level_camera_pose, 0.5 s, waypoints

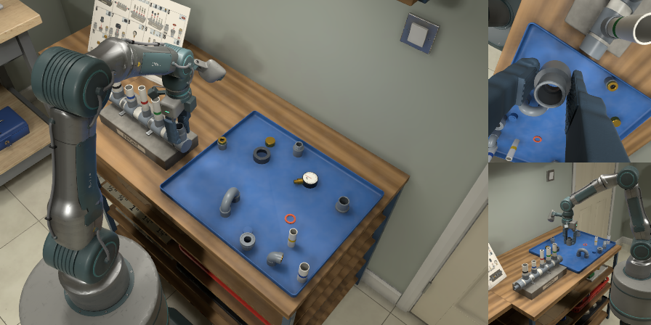R -165 1012 941, 0 100 0, 44 0 90, 37. Base. Camera 1209, 1 78 63, 100 -1 0
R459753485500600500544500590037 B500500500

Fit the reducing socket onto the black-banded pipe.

R441739506500600499542501591027
